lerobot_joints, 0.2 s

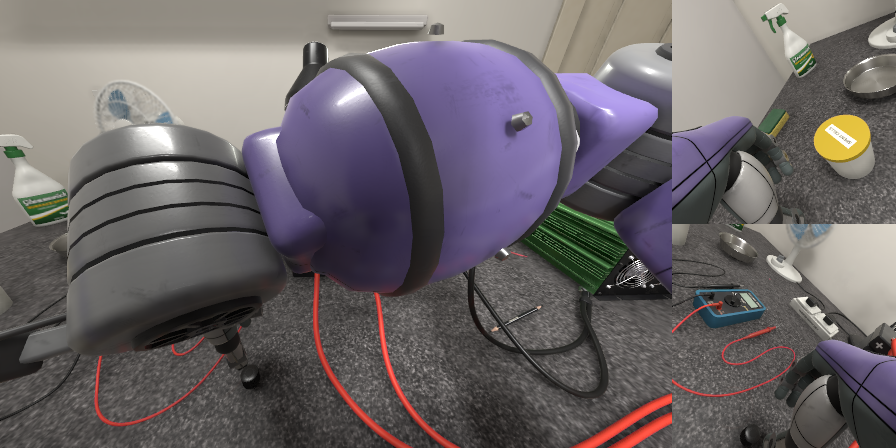R joints 145 9 -89 123 75 -83 94, 372 116 100, 0 -1 -100, 91 40 0, 36, tips 15 21 125, 24 72 125, 6 73 125, -10 40 66. L joints 146 103 -80 89 66 -87 26, 360 666 153, 4 1 -100, -68 -73 -4, 36, tips 15 -22 125, 24 -72 125, 6 -72 125, -10 -40 67. Torso joints 340. Base. Head 0 29. Camera 202 0 347, 88 0 -48, 0 -100 0
{"right_j1.pos": 145.3, "right_j2.pos": 9.0, "right_j3.pos": -88.6, "right_j4.pos": 123.2, "right_j5.pos": 74.7, "right_j6.pos": -83.3, "right_j7.pos": 93.8, "right_grip.pos": 38, "right_thumb_x.pos": 15.1, "right_thumb_y.pos": 21.2, "right_thumb_z.pos": 124.6, "right_index_x.pos": 23.8, "right_index_y.pos": 72.2, "right_index_z.pos": 125.0, "right_middle_x.pos": 6.1, "right_middle_y.pos": 72.6, "right_middle_z.pos": 125.0, "right_ring_x.pos": -10.0, "right_ring_y.pos": 40.0, "right_ring_z.pos": 66.4, "left_j1.pos": 146.1, "left_j2.pos": 102.7, "left_j3.pos": -80.3, "left_j4.pos": 89.0, "left_j5.pos": 65.7, "left_j6.pos": -87.3, "left_j7.pos": 26.3, "left_grip.pos": 37, "left_thumb_x.pos": 15.3, "left_thumb_y.pos": -21.7, "left_thumb_z.pos": 124.6, "left_index_x.pos": 23.7, "left_index_y.pos": -72.4, "left_index_z.pos": 125.1, "left_middle_x.pos": 6.0, "left_middle_y.pos": -72.1, "left_middle_z.pos": 124.9, "left_ring_x.pos": -10.1, "left_ring_y.pos": -40.0, "left_ring_z.pos": 66.5, "t1.pos": 339.7, "forward.pos": 0.0, "left.pos": 0.0, "turn_left.pos": 0.0, "pan.pos": 0.0, "tilt.pos": 28.5}

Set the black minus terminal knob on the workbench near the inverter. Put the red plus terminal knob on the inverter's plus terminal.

{"right_j1.pos": 143.2, "right_j2.pos": 8.3, "right_j3.pos": -92.3, "right_j4.pos": 124.7, "right_j5.pos": 70.4, "right_j6.pos": -81.8, "right_j7.pos": 96.7, "right_grip.pos": 37, "right_thumb_x.pos": 15.2, "right_thumb_y.pos": 21.5, "right_thumb_z.pos": 123.9, "right_index_x.pos": 23.8, "right_index_y.pos": 72.4, "right_index_z.pos": 125.0, "right_middle_x.pos": 6.0, "right_middle_y.pos": 72.7, "right_middle_z.pos": 124.9, "right_ring_x.pos": -10.0, "right_ring_y.pos": 40.0, "right_ring_z.pos": 66.5, "left_j1.pos": 144.2, "left_j2.pos": 101.3, "left_j3.pos": -80.0, "left_j4.pos": 79.0, "left_j5.pos": 62.2, "left_j6.pos": -84.8, "left_j7.pos": 24.6, "left_grip.pos": 37, "left_thumb_x.pos": 15.4, "left_thumb_y.pos": -21.4, "left_thumb_z.pos": 124.6, "left_index_x.pos": 23.7, "left_index_y.pos": -72.4, "left_index_z.pos": 125.1, "left_middle_x.pos": 5.9, "left_middle_y.pos": -72.2, "left_middle_z.pos": 124.9, "left_ring_x.pos": -10.1, "left_ring_y.pos": -40.0, "left_ring_z.pos": 66.8, "t1.pos": 340.2, "forward.pos": 0.0, "left.pos": 0.0, "turn_left.pos": 0.0, "pan.pos": 0.0, "tilt.pos": 28.5}
